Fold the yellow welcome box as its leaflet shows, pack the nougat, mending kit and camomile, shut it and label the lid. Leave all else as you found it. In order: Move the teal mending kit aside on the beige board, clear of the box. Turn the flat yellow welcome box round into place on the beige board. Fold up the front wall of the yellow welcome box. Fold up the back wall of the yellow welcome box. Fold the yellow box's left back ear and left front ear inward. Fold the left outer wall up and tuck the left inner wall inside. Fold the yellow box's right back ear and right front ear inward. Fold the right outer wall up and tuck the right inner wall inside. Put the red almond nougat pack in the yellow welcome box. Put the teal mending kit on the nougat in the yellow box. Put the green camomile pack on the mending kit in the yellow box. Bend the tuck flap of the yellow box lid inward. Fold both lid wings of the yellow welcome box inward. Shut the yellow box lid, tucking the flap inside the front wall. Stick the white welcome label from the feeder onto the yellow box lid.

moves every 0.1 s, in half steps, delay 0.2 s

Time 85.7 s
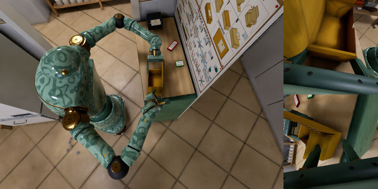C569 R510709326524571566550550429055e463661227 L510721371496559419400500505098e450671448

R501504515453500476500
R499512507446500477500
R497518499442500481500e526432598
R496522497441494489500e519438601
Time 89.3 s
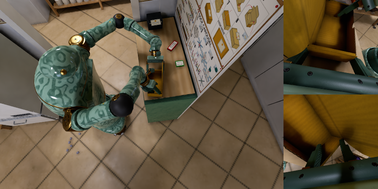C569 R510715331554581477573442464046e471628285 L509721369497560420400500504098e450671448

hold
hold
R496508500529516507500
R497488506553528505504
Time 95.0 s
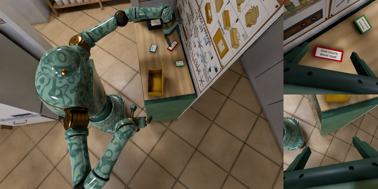C569 R485695285526588539596472499110e430657205 L549713432539587469437500422110e456660439

L496540500
L498528501
L498524501
L498522501
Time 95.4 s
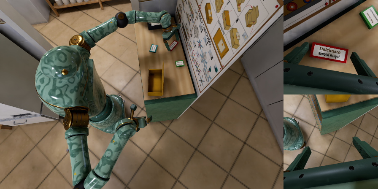C569 R485695285526588539596472499110e430656205 L548721433539587468437500422110e456663440

L498514501
hold
L500508500503500501484
hold
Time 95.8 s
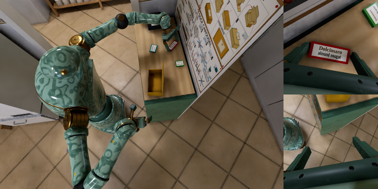C569 R485695285526588539596472499110e430656205 L548724433539586468437500422110e456666440

hold
hold
L500508500502500499493
L500508500502500499504
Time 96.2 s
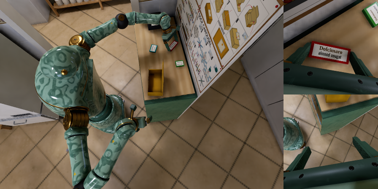C569 R485695285526588539596472499110e430656205 L548724433539587468437500422099e456665440

hold
hold
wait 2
L490470494
L479434486502498499500
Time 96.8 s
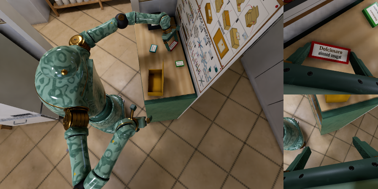C569 R485695285526588539596472499110e430656205 L548724433539586468438500422099e456665441

L455430472500490500500e450426550
L432456459500482500500
L413476449498478501500
L403482443498476501500e430460552
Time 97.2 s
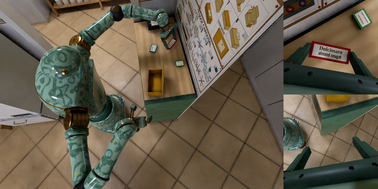C569 R485695285526588539596472499110e430657205 L540713427542587473443501418099e446652450

L400484438499476503500e441478541
L405484433499476503500e452490533
L422488424499476503500e477488512
L444486410500478500500
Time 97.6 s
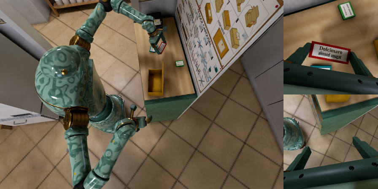C569 R485695285526588539596472499110e430657205 L520710415546587480459501409099e433646460

L464488396500480500500
L478488389500482500500
L485490385498482501500
L487490384498482501500
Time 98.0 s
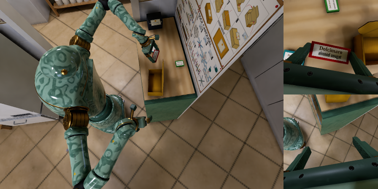C569 R485695285526588539596472499110e430656205 L511707393549586487474501404099e438640453

L487490384500484500500e559468404
L485490385500484500500
L486488382500482500500
L487490384498482501500
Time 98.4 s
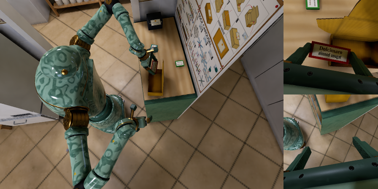C569 R485695285526588539596472499110e430656205 L509705369550587494486501401099e451634434

L490492419499488498500
L494496464499496498500
hold
hold
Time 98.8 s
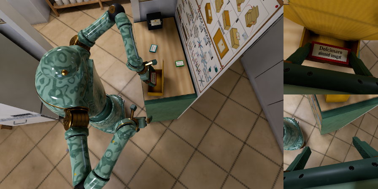C569 R485695285526588539596472499110e430656205 L507704352550586498496501400099e457632417

hold
hold
L508528502
L518558504
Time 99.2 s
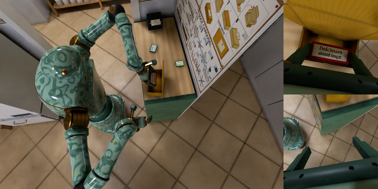C569 R485695285526588539596472499110e430656205 L507704352550586498495500400099e457632418

L524576503500502500500
L521572500500504500500e519540490
L513556500
L507538501500500500510
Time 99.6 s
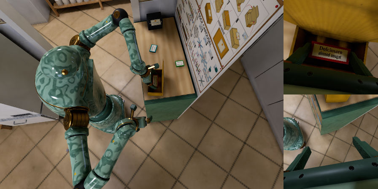C569 R485695285526588539596472499110e430657205 L511716352550587498494500400099e460639417

L503520501
hold
hold
hold
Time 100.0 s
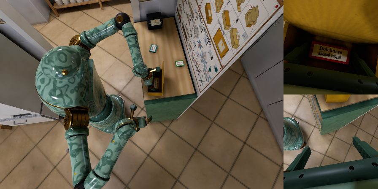C569 R485695285526588539596472499110e430657205 L513723352550587497494500400109e463644415

hold
L491452500
L482410505
L480404522500502500500
L484430545500504500496
L493462575500506500500
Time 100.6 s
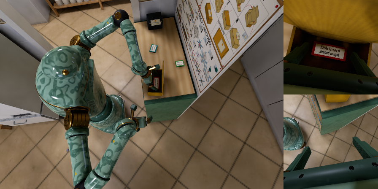C569 R485695285526588539596472499110e430657205 L510712353550587497494500400109e458636419

L496486598500508500497
L499498612500510500500e449506596
L500502614500510500497e443510592
L498506615500510500500
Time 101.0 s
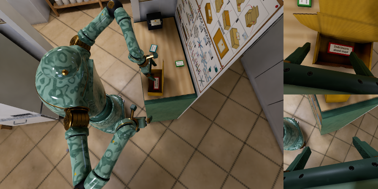C569 R485695285526588539596472499110e430657205 L509705367550586495490500401102e452634432

L498508615500510500497
R500498500 L501506615503508501500
L501504615503508501497
L500506614500510500500
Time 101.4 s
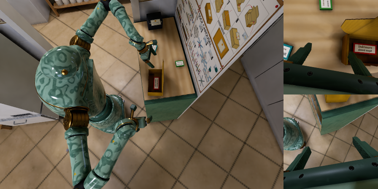C569 R485695285526588539596472499110e430657205 L509706391549586490482500402096e439639452

L500506614500510500497
L499506616500508500500
L501504606502508499500
L499502566
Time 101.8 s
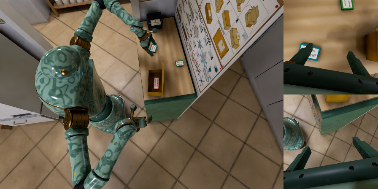C569 R485695285526588539596472499110e430657205 L509708416548587487475500403090e425646465

L499500523
hold
L500498500500500500500
L500500500
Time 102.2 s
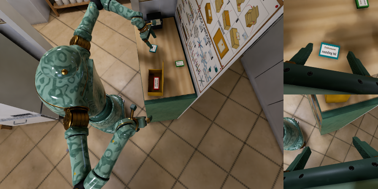C569 R485695285526588539596472499110e430657205 L509709430548586486471500404090e417650469

hold
hold
hold
L503538496
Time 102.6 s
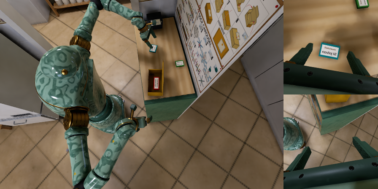C569 R485695285526588539596472499110e430657205 L509709430548586486471500404090e418650469

L507574492
L506568494
L501540497
L497522499e503518501
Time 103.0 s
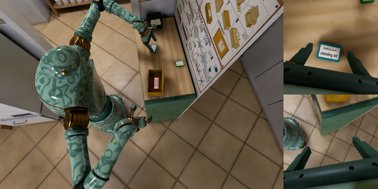C569 R486695285526588539596472499110e430657205 L510720429548587486471500404090e421654469

L497518499e502522504
Re498496501 L500512500
hold
L502496499500500500474
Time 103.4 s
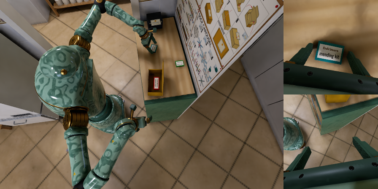C569 R485695285526588539596472499110e430656205 L509724429548587486471500404090e421656469

L496500500
hold
hold
hold
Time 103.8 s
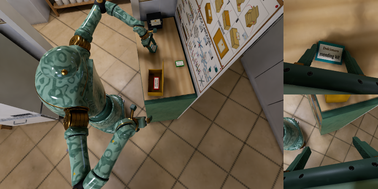C569 R485695285526588539596472499110e430655205 L510724429548587486471500404069e421656469

L500500500500500500495
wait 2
L498458488
L494422472500498500500
L486424441500490500500
L483450414500484500500
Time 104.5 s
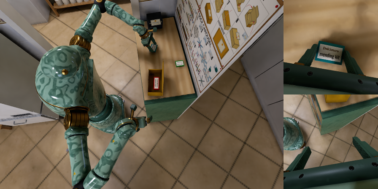C569 R485695285526588539596472499110e430656205 L509716427548586486472500404068e421654469

L488468393500484500500
L490478385500486500500
L493486381500490500500
L496490379500492500500e576466430
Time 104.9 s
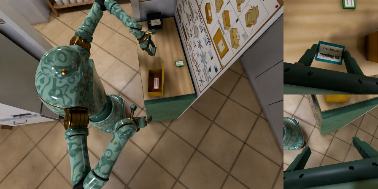C569 R485695285526588539596472499110e430655205 L507708406549587492483501402068e430647462

L501490379498494501500e574466419
L501490381498494501500
L501490379500494500500
L501490379499494498500
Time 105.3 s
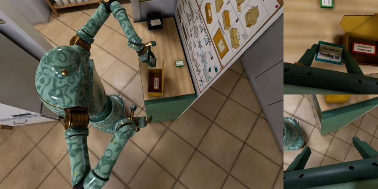C569 R485695285526588539596472499110e430655205 L507706383549587494488500401068e442641450

L501490379499494498500
L501490388500494500500
L499494430
hold
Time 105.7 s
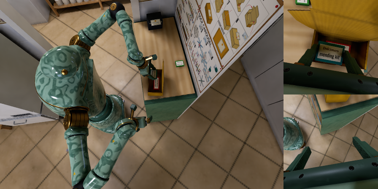C569 R485695285526588539596472499110e430655205 L507704358550587497493501400068e456638428

L498498501497500499500
hold
hold
L504526500
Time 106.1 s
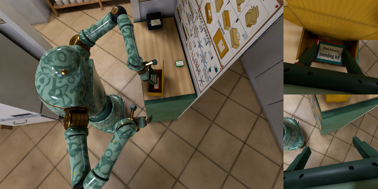C569 R485695285526588539596472499110e430655205 L507704352550587497494500400068e459637420

L510550501
L513562500
L511558499e514530488
L508550498
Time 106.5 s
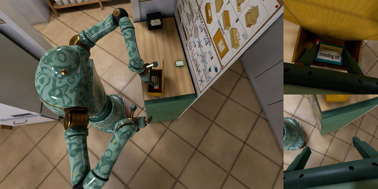C569 R485695285526588539596472499110e430655205 L509711352550587497494500400068e460641420

L506536499500500500511
L503520501500500500500
hold
hold
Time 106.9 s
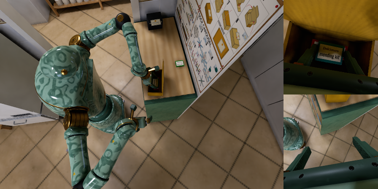C569 R485695285526588539596472499110e430655205 L511720352549587497494500400079e463647418

hold
hold
L491448505
L484400513500500500497
L490388537500498500500
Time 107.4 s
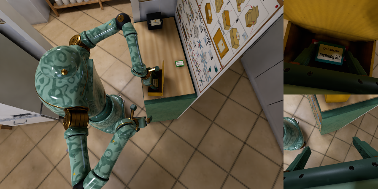C569 R486695285526588539596472499110e430655205 L510717352550587497494500400079e462645418

L505406563500496500497
L520420592500494500500
L528428606500494500497
L532432610500494500500
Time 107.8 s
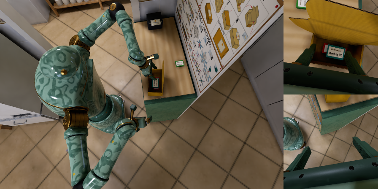C569 R485695285526588539596472499110e430655205 L510699361550586498495500400075e456636426

L535440606502492499500
L548464588503492501500
L564494563500494500500e500506504
L585530536500494500500e530526479
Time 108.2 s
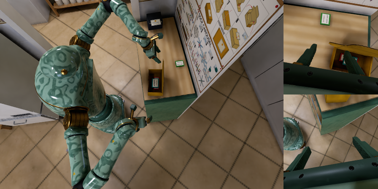C569 R485695285526588539596472499110e430655205 L517685384550586500500500400072e446633440

L600558516502494499500e554546457
L607572504502494499500e560556443
L607574501501494497500e561562433
L607574501501494497500e557568421
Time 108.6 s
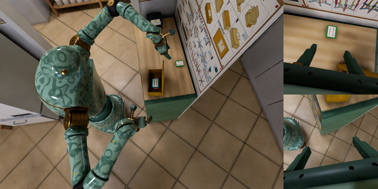C569 R485695285526588539596472499110e430655205 L536693391549587502504500400072e451638437

L603570501499494498500
L565544499
L521516498
hold
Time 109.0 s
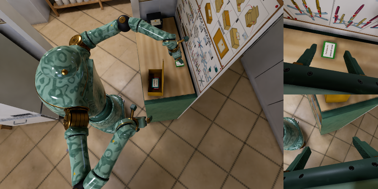C569 R486695285526588539596472499110e430655205 L558709392548587504508500400072e465655418

L499498498501500497500
L501506497
L496540500500498500500
L490572503500496500500
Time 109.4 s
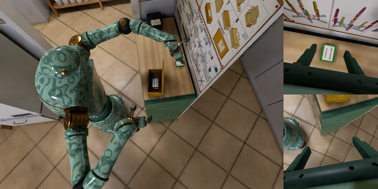C569 R485695285526588539596472499110e430655205 L559709392550587504509500400072e465655418

L492564502
L497538499
L500522500
L498520501
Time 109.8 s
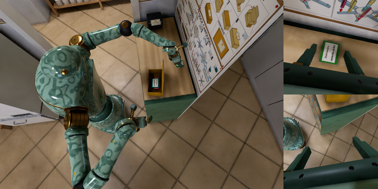C569 R486695285526588539596472499110e430655205 L558720392550587505510500401072e465660419

L498512501
hold
hold
L500498500500500500473
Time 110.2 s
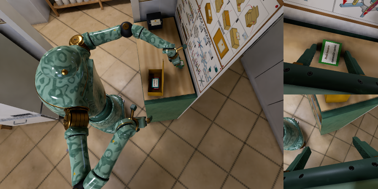C569 R485695285526588539596472499110e430655205 L558724392550587505510500401072e465662418

hold
hold
hold
hold
L497498499500500500494
